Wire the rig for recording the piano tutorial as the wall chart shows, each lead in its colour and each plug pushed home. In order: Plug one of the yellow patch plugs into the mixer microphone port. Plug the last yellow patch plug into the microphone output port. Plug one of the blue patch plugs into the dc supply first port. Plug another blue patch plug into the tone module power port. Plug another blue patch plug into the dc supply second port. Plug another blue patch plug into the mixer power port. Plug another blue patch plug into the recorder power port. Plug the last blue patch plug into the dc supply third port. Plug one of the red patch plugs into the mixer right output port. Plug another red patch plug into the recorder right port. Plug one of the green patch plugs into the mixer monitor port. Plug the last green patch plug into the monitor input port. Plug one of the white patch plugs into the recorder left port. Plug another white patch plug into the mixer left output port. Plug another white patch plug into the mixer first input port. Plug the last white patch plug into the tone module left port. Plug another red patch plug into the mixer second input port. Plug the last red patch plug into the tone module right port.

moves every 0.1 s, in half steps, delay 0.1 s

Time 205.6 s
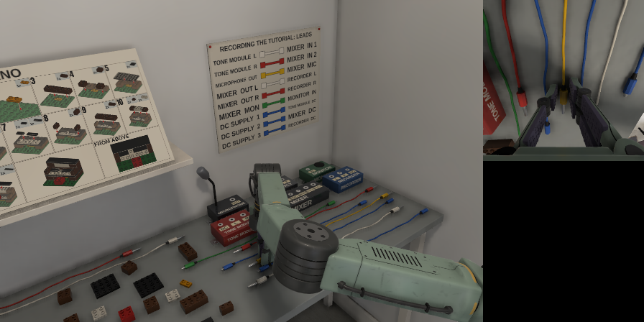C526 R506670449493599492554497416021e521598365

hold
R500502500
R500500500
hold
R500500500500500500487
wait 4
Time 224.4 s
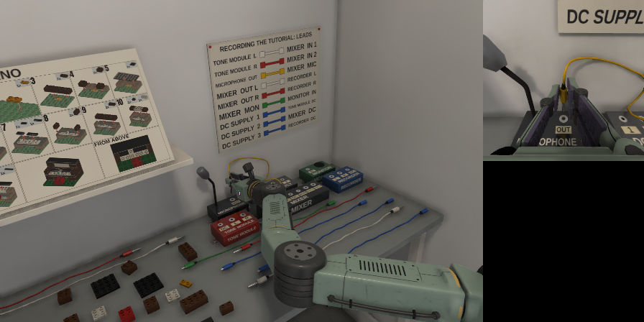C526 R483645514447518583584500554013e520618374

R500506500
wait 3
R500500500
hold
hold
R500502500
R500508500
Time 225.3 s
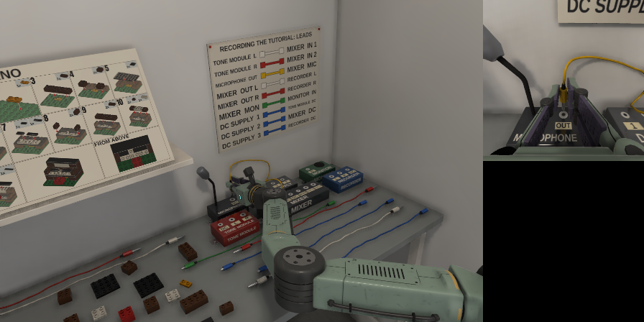C526 R483647514447518583584500554013e520620374

R500512500
R500512500
R500510500
R500510500
R500512500
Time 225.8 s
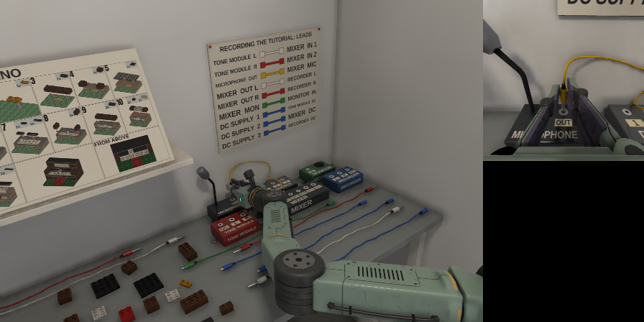C526 R483650514447518583584500554013e520622374

R500510500
R500510500
R500510500
R500512500
R500512500
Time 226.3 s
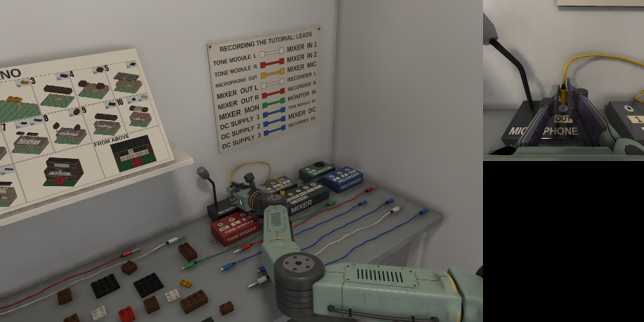C526 R483652514447518583584500554013e520624375

R500512500
R500516500
R500518500
R499516502
R499516502
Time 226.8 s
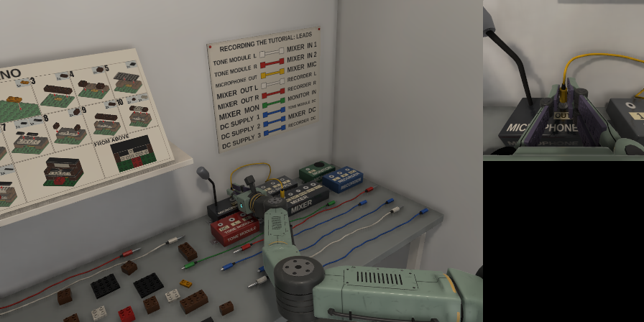C526 R483654514447517583584500554013e520627375

R499520502496500498500
R499522502495500496500
R497524501
R499528502493502495500
R499530502
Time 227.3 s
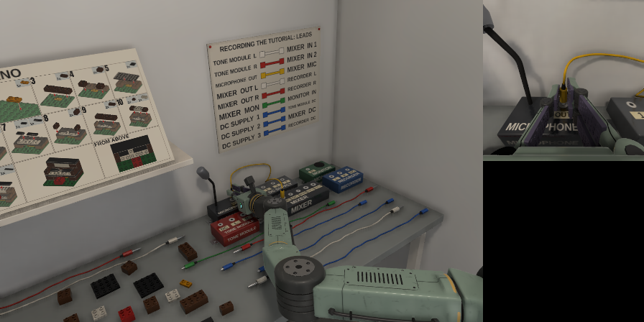C526 R483656515447519583584500554013e520627375

R499524502493500495500
R499522502
R499526502493500495500
hold
R499528502
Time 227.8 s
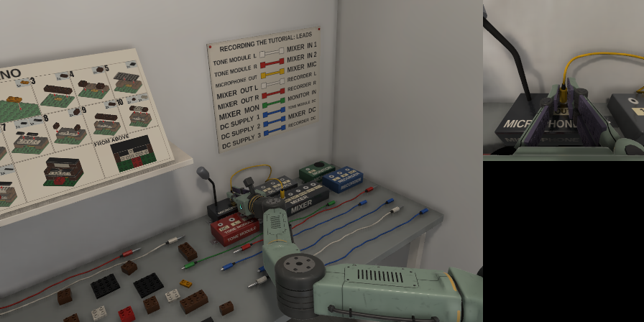C526 R483657515448521583584500553013e520626376

hold
R500506500498500499500
hold
hold
hold
hold
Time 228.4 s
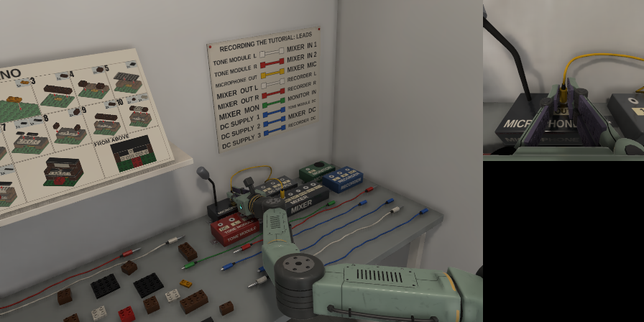C526 R483657515448521583584500554013e520626376

hold
R501502498496500498500
R501500498496500498510
R501500498498500499507
hold
hold
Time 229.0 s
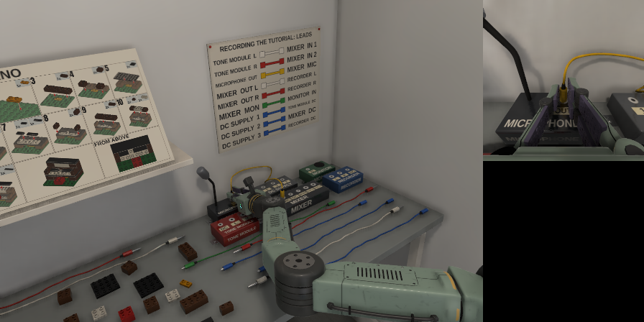C526 R483657515448523582584500554017e520624376

hold
R504496495
R509492489
R515482476
R521468465
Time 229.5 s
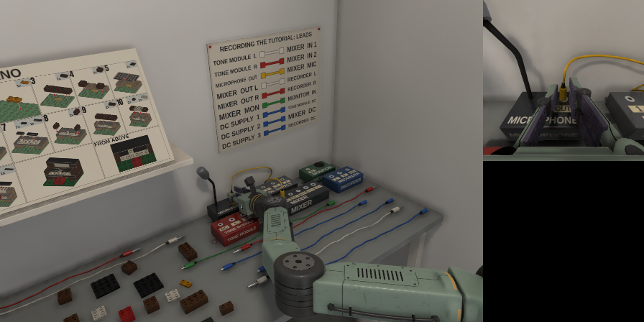C526 R484656513448523582584500554020e520623374

R527446457
R533426453
R540414456498496495500
R552414465497490486500
R571428480496482474500
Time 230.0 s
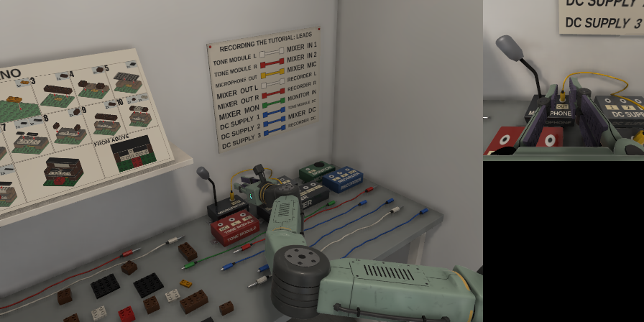C526 R493639501447524581583498555020e518611363

R589448494494474463500
R610468507490464452500
R622484514488458445500
R629496518488456441500
R629502518488456441500e542482611
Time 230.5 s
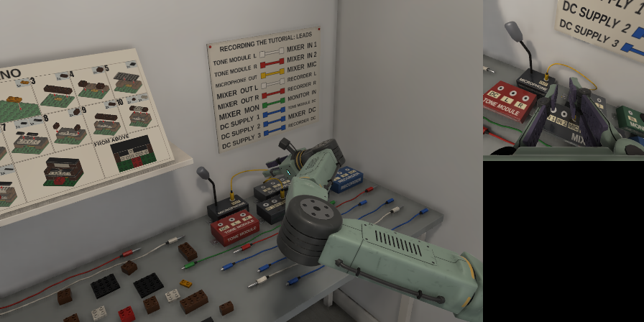C526 R519629501441552562559474577020e524593375

R624508515487458443500e545490604
R621514516488460445500e546502597
R621524516489460443500e547516594
R621532516489458443500e546528587
R624538515487456443500e546534580
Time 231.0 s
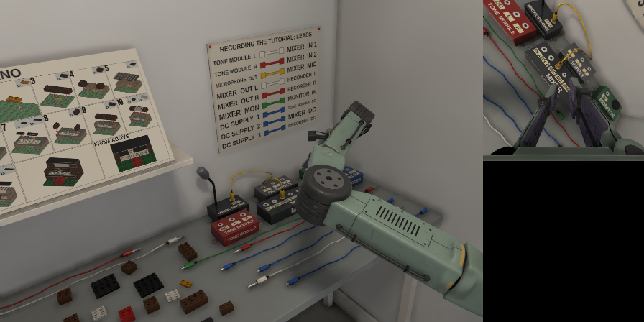C526 R551633505458584535510465593020e535592401

R624542515487458443500e544538571
R622550514490458441500
R613554515491458444500
R599558513491464450500
R584564512492470458500e511558520
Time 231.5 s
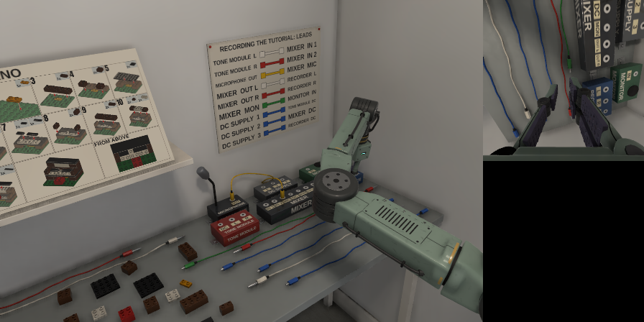C526 R583645509497599516459484590020e546604418

R553562507496480472500
R532558502499488482500
R513542501
R503528499
R500512500500500500500
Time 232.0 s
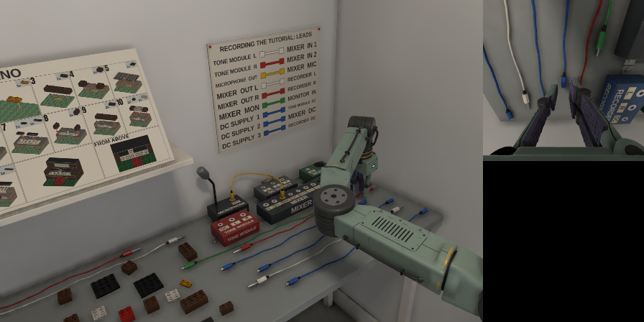C526 R593659510513598514446495584020e547616421

hold
R500500500
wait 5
R497512501500502500500
R497524503502504501500
R496540505502506501500
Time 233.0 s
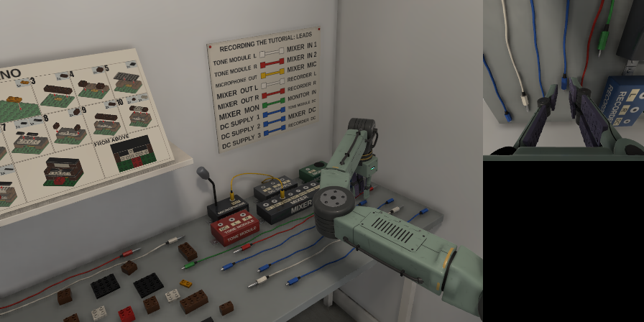C526 R593661510513598514446495584020e547618421

R497546503e495516496
R497536501e497514497
R497518501500502500486e500508500
R502506501
hold
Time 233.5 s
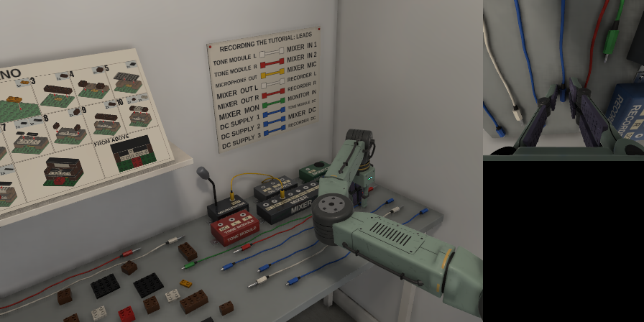C526 R592669510513598514449495586019e546622421

hold
hold
hold
hold
hold
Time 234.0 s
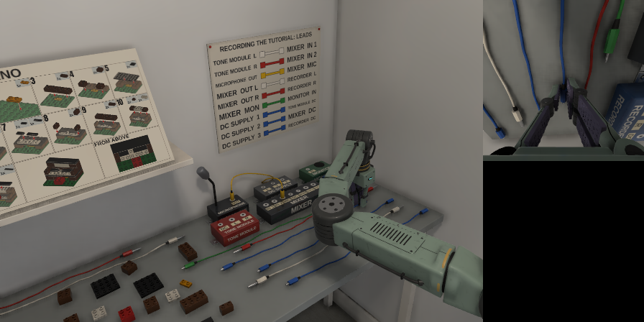C526 R592670511513598514449494586012e546622421

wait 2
R500500500
R500496500
R500486500
R500464500
R497442501502500501500
R493422501505502504500
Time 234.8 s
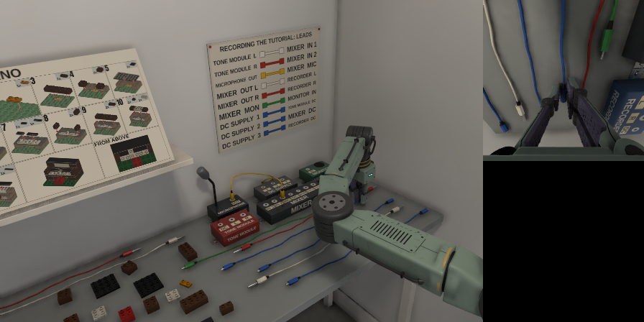C526 R592664511513598514449494586012e546620421

R486412503507506509500e503444499
R471416507514512519500e495442487
R453430513525520528500e482452475
R436446519536528537500e468464463
R426458521542532546500e458476450
